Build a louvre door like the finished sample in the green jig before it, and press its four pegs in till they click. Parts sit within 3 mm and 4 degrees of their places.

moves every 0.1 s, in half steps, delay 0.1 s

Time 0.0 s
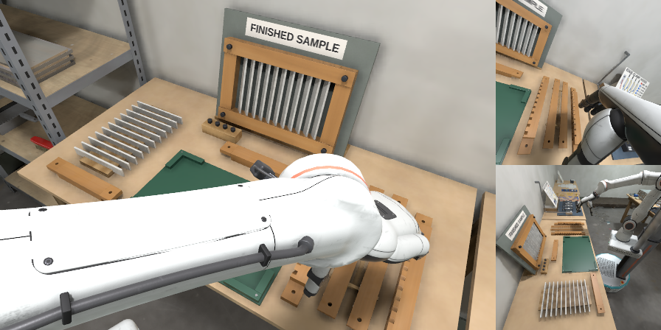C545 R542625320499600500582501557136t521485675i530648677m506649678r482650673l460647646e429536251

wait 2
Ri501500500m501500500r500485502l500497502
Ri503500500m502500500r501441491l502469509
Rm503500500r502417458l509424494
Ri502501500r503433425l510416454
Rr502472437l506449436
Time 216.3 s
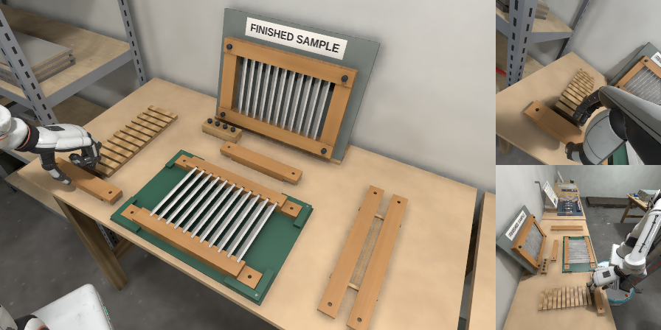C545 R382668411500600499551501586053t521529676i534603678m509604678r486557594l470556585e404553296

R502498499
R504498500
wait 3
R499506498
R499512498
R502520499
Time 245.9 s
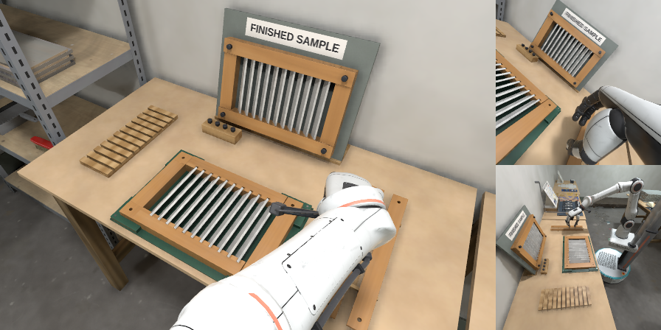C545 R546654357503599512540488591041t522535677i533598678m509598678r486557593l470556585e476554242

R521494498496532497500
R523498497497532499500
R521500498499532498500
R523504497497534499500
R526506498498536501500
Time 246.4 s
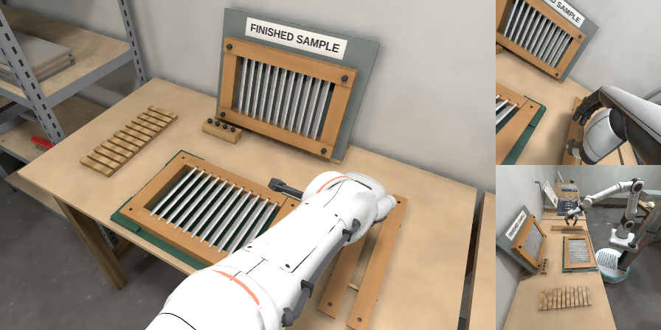C545 R552654357505600508566491575041t522535677i533598678m509598678r486557593l470556585e475555244

R529508496498538501500
R531510495498542501500
R536512495498548501500
R539512498498550501500
R538512496496552502500
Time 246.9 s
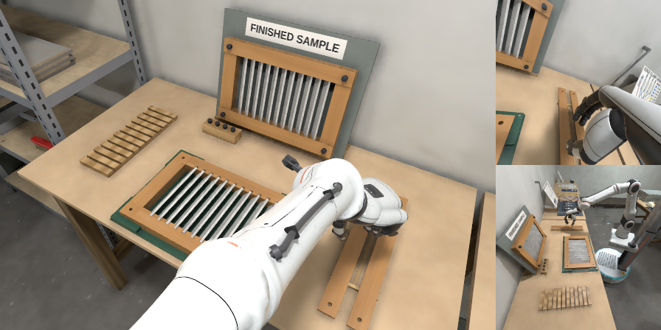C545 R561657356504600506591494542041t522535677i533598678m509598678r486557593l470556585e479557252

R538512496496552502500
R537512497498550501500
R538514496497550504500
R538514494497550504500
R538514494496552502500
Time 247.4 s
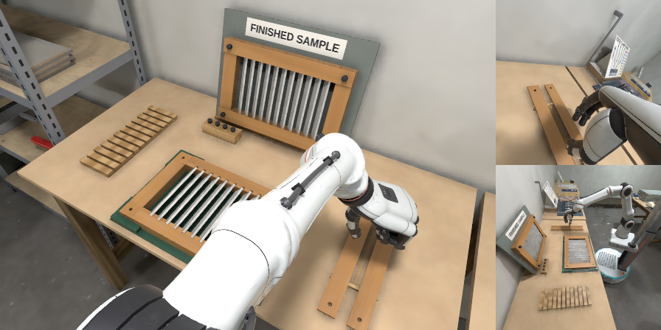C545 R571661355502600503600498495041t522535677i533598678m509598678r486557593l470556585e486565265

R538512494496550502500
R536514495497548504500
R531518495497544504500
R525524496498534501500
R519526497498522501500
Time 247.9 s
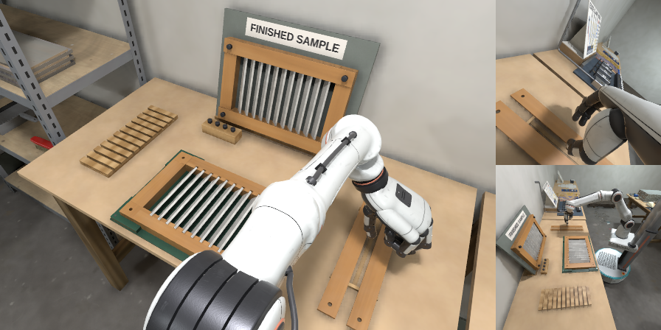C545 R580666355500600501589501454041t522535677i533598678m509598678r486557593l470556585e495578278

R510520497498510501500
R503514496
R499508498
hold
R499498498
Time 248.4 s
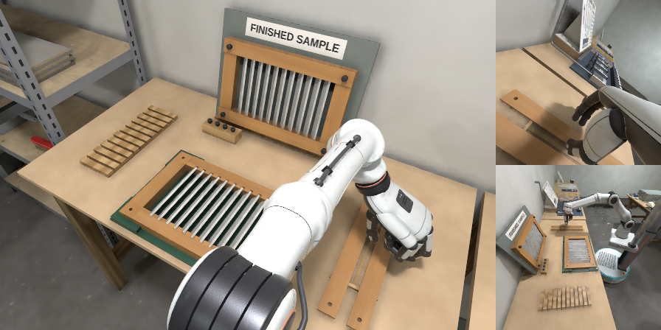C545 R581670354499600500587501450041t522535677i533598678m509598678r486557593l470556585e497581281

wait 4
R499506498500502500500
R499514498
R497522499
R497522499
R501520497
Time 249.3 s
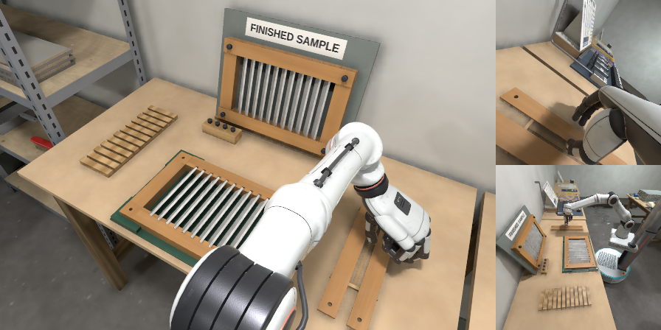C545 R581674355499600500586500450041t522535677i533598678m509598678r486557593l470556585e497582282

R504514494
R507506492
R511500490
R512500489
R511502490t499500500
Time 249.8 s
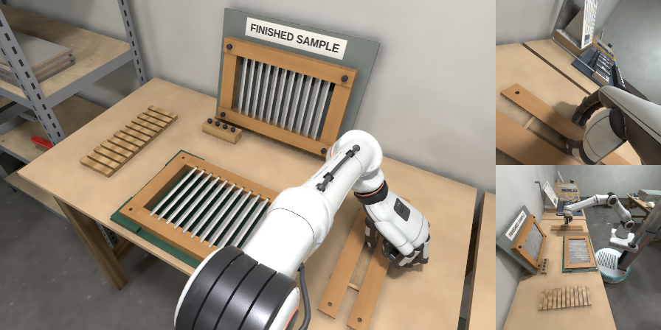C545 R583677354499600500586501450042t522535677i533598678m509598678r486557593l470556585e498583282

R508504494500504500500
R504504494500508500500
R500502496500508500500
R499498498500508500500
R499498498500506500500
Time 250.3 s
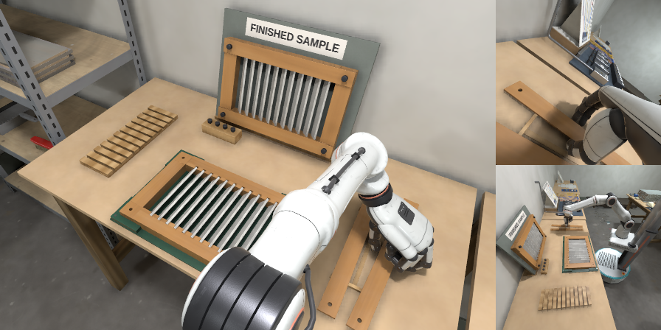C545 R584678353499600500584501445042t521535677i533598678m509598678r486557593l470556585e500585283

hold
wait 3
R498498496
R497498495500502500500
hold
hold
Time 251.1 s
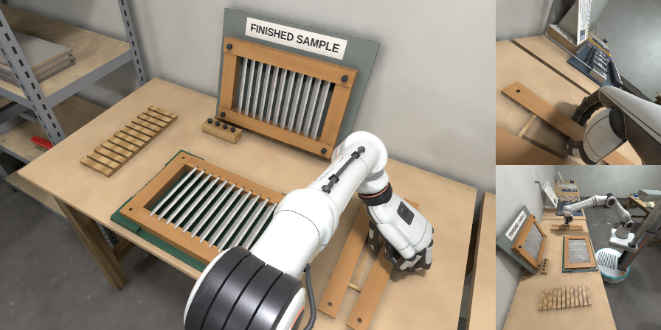C545 R584678352499600500582501443042t521535677i533598678m509598678r486557593l470556585e500585283

hold
Rt500505500i500496500m500495500
hold
Rt500505500i500496500m500494500
Rt501504499i500499500m500498499
Rt501511498i500497499m500495498r500500497l500500497
Rt502517495i499494498m499492496r500500496l501500496
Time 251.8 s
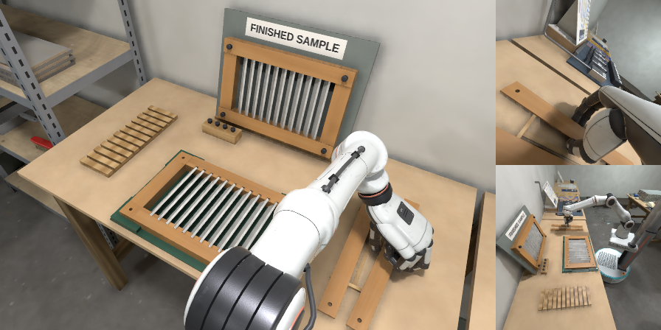C545 R584678352499600500582501443036t521537677i534595678m509595678r486557593l470556584e500585283

R499496498t502518495i499493498r500500496l501501496
R501492497t501518495i499492498m499490496r500500496l501501496
R501482497t501517496i499491498m500490497r500500496
R500468496r500501496l500501497
R496456497r500501496l500501497
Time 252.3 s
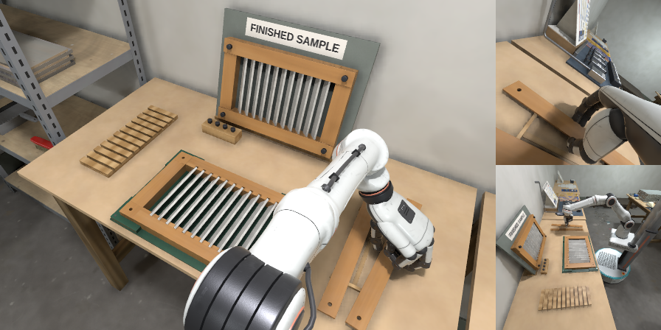C545 R584675352499600500582501443035t522539676i533595678m509594678r486557586l470557578e499584282

R492448502500498500500
R477450512500488500500r499501496l500501497
R457456522500478500500
R436474533500470500500r499501497l500501497
R420488545500460500500r500502498
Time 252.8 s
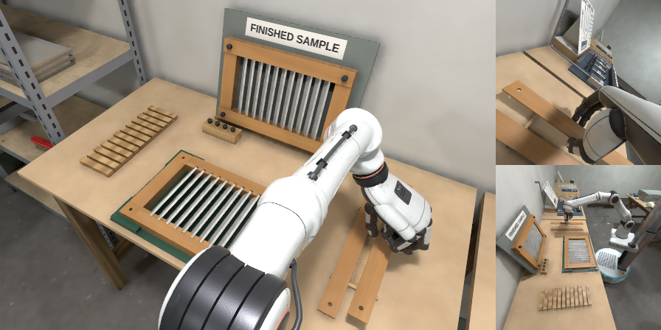C545 R575664357499600500590501456035t521538676i533595678m509594678r486559581l469559573e493577279

R406494554500454500500
R405494555502454499500
R402496554503452501500
R404498553501452502500
R405498555501452502500
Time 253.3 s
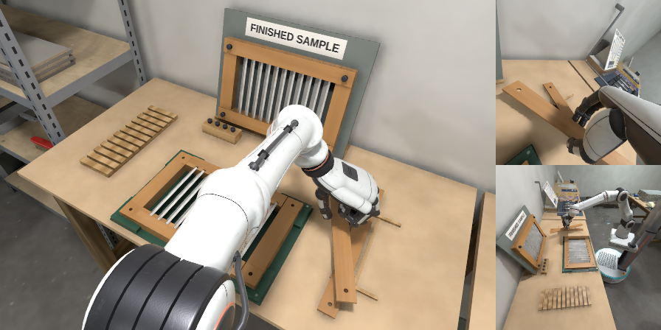C545 R550663372500600499600500499035t521538676i533595678m509594678r486560579l469559572e481570275

R405498555503452501500
R402496554503452501500
R404496553503452501500
R406496554504452503500
R405496555504452503500t500517496r499501500
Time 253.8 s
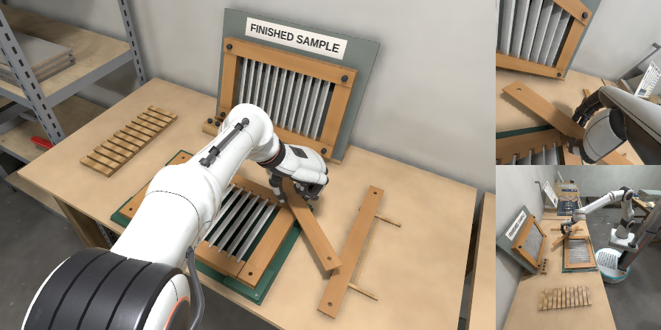C545 R524664388500600499590500543035t521538676i533595678m509594678r486560579l469559572e473567273

R405496555503452501500
R404496553503452501500
R404500553501452502500
R410502553501456502500
R424506545504462503500
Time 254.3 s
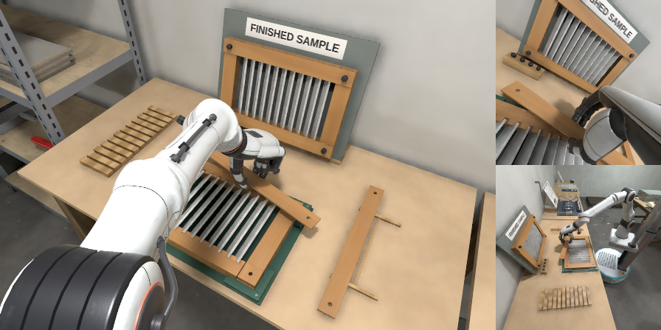C545 R498664403501600498563501577035t521538676i533594678m509594678r485561579l469559572e468568276

R443508534504470503500
R463512519504482503500
R484512508504492503500
R496508502
R502502499501500502500
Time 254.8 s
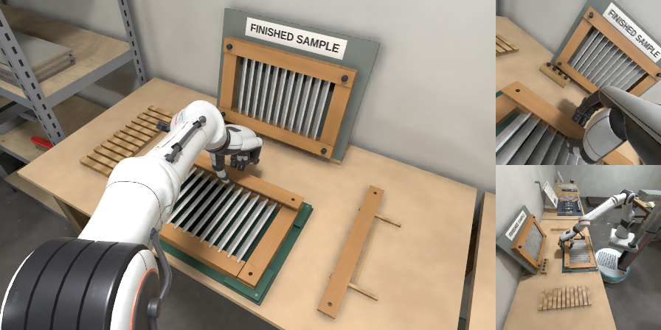C545 R489667408501600500550500586035t521538676i533594678m509594678r485561579l469559572e467570279

hold
hold
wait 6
R499500498
R499504498
R499510498
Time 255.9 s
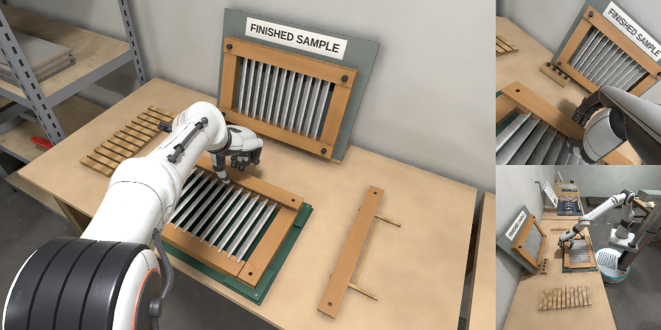C545 R489668409500600500551500586035t521538676i533594678m509594678r485561579l469559572e467570279

R499512498
R499510498
R499508498
R498504496
R498502496
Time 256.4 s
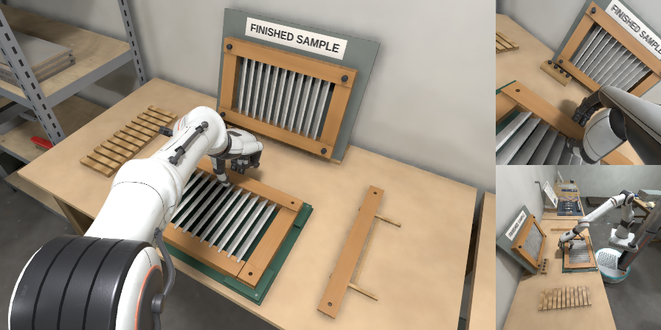C545 R489671409500600500551500586035t521538676i533594678m509594678r485561579l469559572e467571280

hold
R501498497
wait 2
R499498498t501513497i499494499m500493498
Rt500505499i500498499m500498499
Rt500499500i500501500m500501500
Rt500499500i500501500m500501500
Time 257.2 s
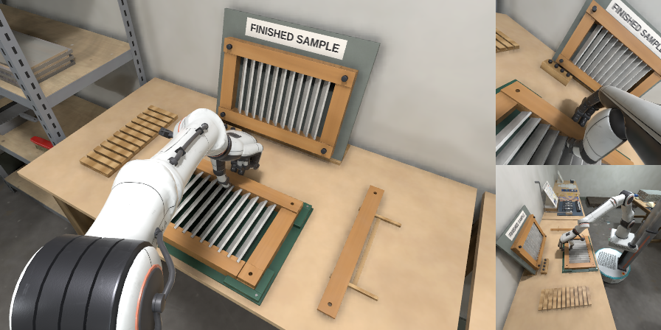C545 R489672409500600500551500586038t521537677i534596678m509596678r485561579l469559572e467571280

Rt500498500i500502500m500501500
Rt500498500i500502500m500502500
Rt500497500i500503500m500503500
Ri500501500m500503500r500499501l500499501
Ri500501500r500500505l501498505
Rr500498505l501498504
Rr500498509l501498508
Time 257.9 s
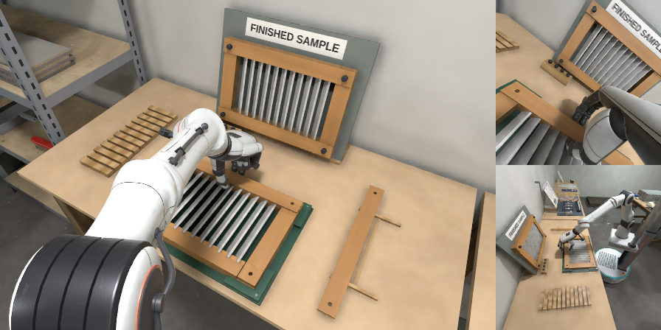C545 R489672409500600500551500586044t521533677i534599678m509600678r485560583l469558575e467571280

Rt501500500l500499505
Rr500501505l500500504
Rr500500503l501500502
Rl501500502
Rt500502500i500499500m500498499r500499503l501499503
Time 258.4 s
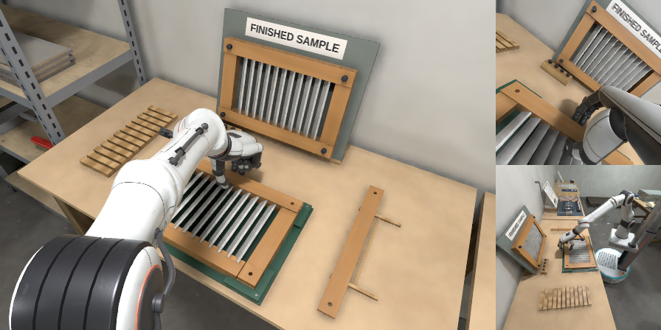C545 R489672409500600500551500586045t521533677i534599678m509600678r486558592l469556583e467571280

R501494497t500504500m500497499r500499501l501500501
R501488497t500501500m500499500r500499501l501500501
R503476496
R505468493500504500500
R519468484500512500500
R536472475500520500500
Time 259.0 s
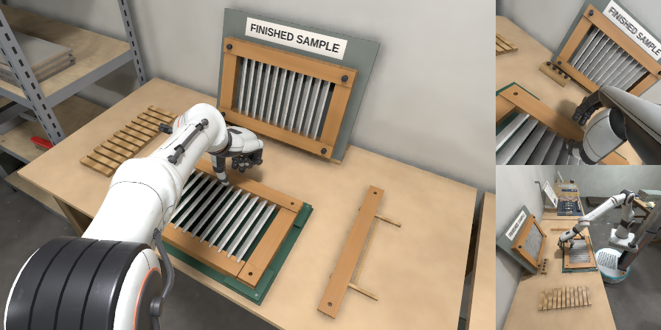C545 R490667408500600500552500585042t521535677i534598678m509598678r486557594l470556585e467569278

R559478461500532500500
R571488450500542500500
R578496447499548498500
R584498444497550499500
R585500443497550499500
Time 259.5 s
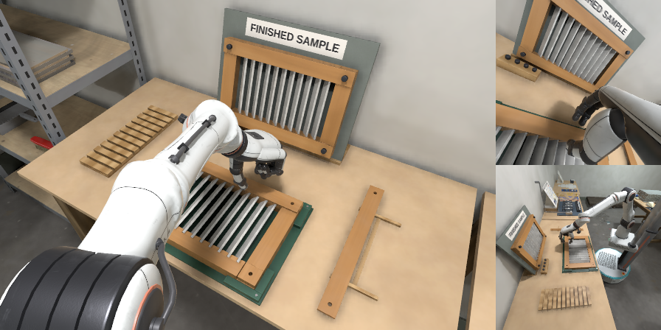C545 R508663397500600500579500561042t521535677i534598678m509598678r486557594l470556585e470567274

R585500443499550498500
R584500444499550498500
R587500442497552499500
R584500444497550499500
R584502444497550499500
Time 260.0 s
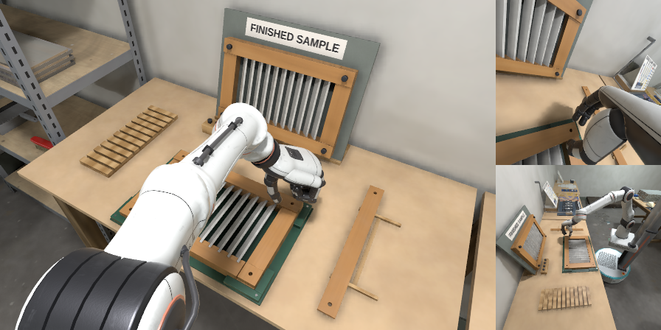C545 R531663382499600501598501518042t521535677i534598678m509598678r486557594l470556585e475568274

R585500443497552499500
R585500443497552499500
R585502443497550499500
R584502444497548499500
R570508453497542499500
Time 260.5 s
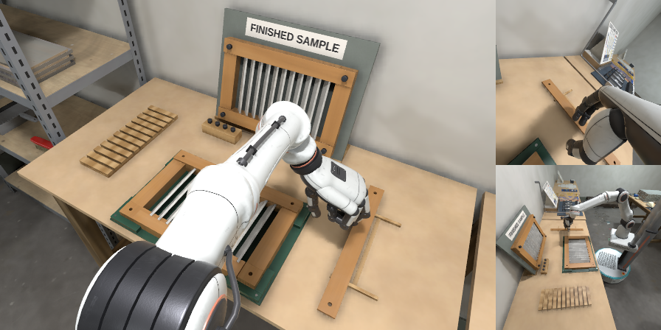C545 R554664367499600501596501471042t521535677i534598678m509598678r486557594l470556585e484573278

R557516462497536499500
R538524474497524499500
R521524485497512499500
R507520492
R500514496
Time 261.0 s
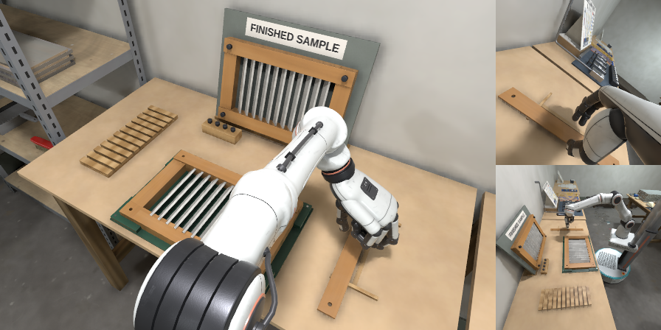C545 R565669360499600500586501450042t521535677i534598678m509598678r486557594l470556585e490578282

R499506498502500499500
hold
R501498497500500500500
hold
hold
